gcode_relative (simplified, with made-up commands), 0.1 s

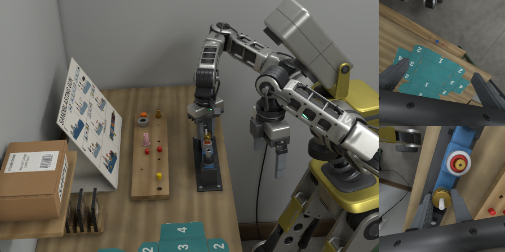R 327 -239 100, 0 0 -100, 96 28 0, 32. L 350 270 355, 0 0 -100, 0 100 0, 110. Camera 891 1368 1244, -25 -80 -55, -95 32 -3

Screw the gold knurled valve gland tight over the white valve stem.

T1 G91 G1 X0.0 Y0.0 Z0.0 A0.1 B-0.1 C-12.6 S19.8
